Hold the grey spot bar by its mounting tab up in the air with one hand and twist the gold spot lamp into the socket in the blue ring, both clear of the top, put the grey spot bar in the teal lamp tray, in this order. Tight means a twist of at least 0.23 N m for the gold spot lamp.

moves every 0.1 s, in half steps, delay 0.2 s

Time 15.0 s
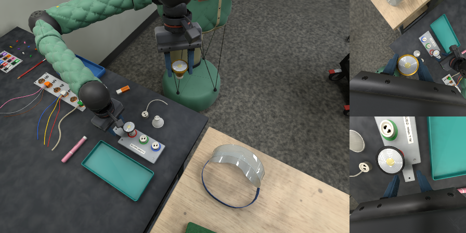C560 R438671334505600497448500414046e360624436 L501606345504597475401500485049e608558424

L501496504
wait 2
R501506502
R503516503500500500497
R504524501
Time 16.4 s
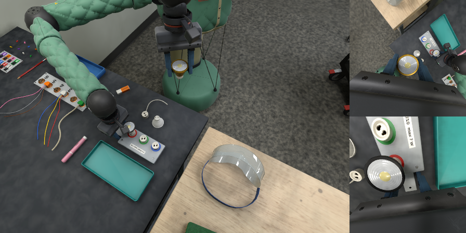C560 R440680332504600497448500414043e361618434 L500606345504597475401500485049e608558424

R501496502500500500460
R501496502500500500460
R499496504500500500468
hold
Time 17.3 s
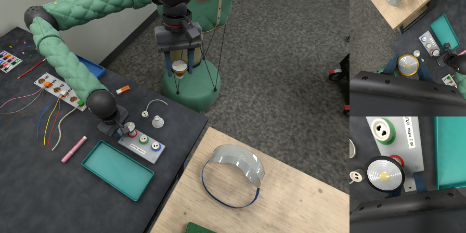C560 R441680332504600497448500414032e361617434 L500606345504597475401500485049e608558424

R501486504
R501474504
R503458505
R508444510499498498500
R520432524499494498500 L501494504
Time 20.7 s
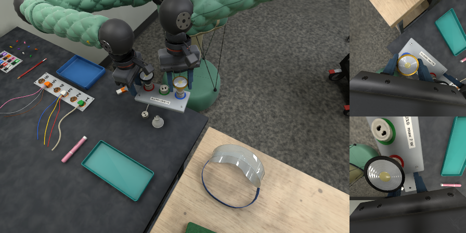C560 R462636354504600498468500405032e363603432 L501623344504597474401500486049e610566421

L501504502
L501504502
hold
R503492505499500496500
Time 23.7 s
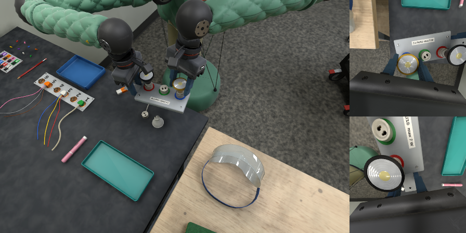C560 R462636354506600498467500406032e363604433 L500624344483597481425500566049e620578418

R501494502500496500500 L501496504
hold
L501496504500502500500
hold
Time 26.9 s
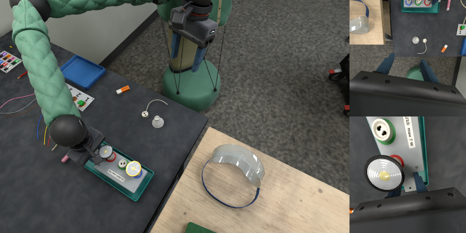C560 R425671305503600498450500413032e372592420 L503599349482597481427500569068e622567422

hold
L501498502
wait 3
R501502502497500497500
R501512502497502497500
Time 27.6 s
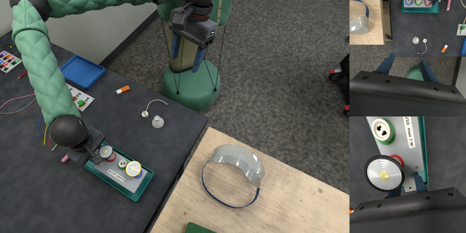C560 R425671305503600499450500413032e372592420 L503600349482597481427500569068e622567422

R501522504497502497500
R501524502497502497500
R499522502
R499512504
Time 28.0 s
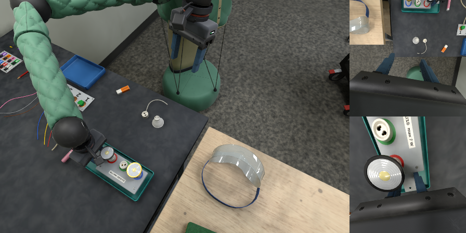C560 R426676304504600497449499414032e372594420 L503600349482597481427500569068e622567422

R501504504
hold
R501496504
hold
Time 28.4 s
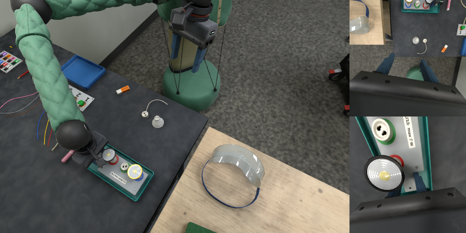C560 R426679304505600496448499414032e372594420 L504600349482597481427500569068e622567422

hold
hold
R501496502500500500519
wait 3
R498488506
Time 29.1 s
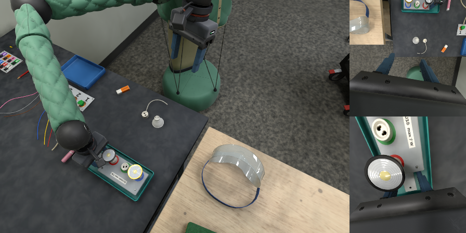C560 R426679304505600496448499414051e372594419 L504600349482597481427500569068e622567422

R496476507
R492456508
R487434511
R482418514
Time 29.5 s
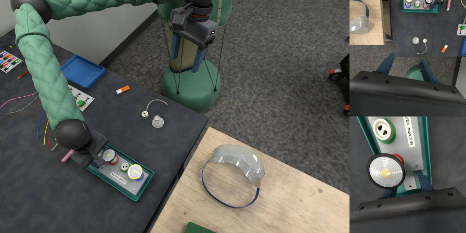C560 R425676305505600496448499414051e371595421 L503600348482597481427500569068e622567422

R479406517
R481416516
R484432514
R489456510
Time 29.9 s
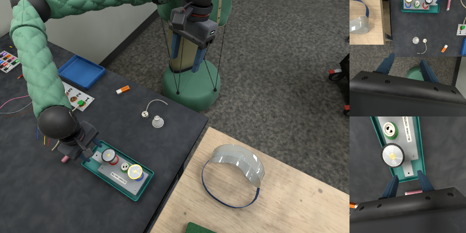C560 R421659307505600496448499414051e367597426 L504600349482597481427500569068e622567422

R496478507 L501496502
hold
hold
hold
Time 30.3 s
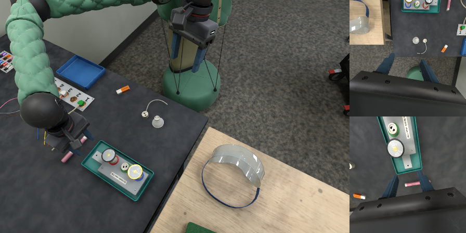C560 R419652308505600496448499414051e367597427 L504600348482597481427500569068e622567422

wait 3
R499494504
hold
R501496504
Re510492486
hold
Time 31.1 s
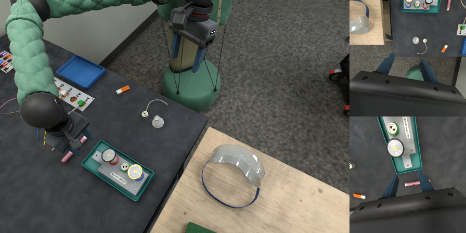C560 R419652308505600496448499414051e367597427 L504600349482597481427500569068e622567422

hold
hold
hold
hold
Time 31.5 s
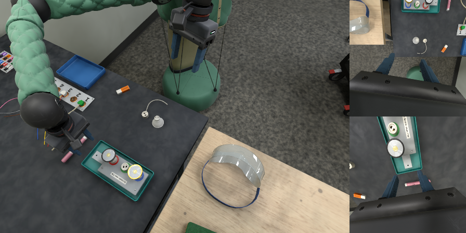C560 R419652308505600496448499414051e367598427 L504600348482597481427500569068e622567422

hold
hold
hold
hold
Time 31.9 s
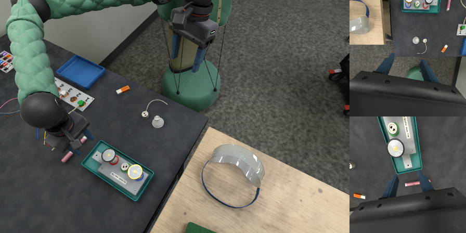C560 R419652308505600496448499414051e367598427 L504600349482597481427500569068e622567422

hold
hold
hold
hold
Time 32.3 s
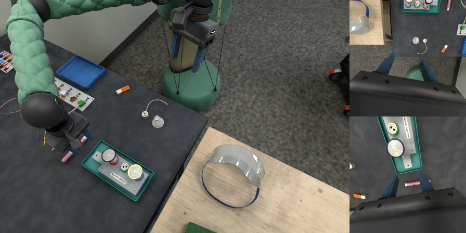C560 R419652308505600496448499414051e367598427 L504600348482597481427500569068e622567422

done
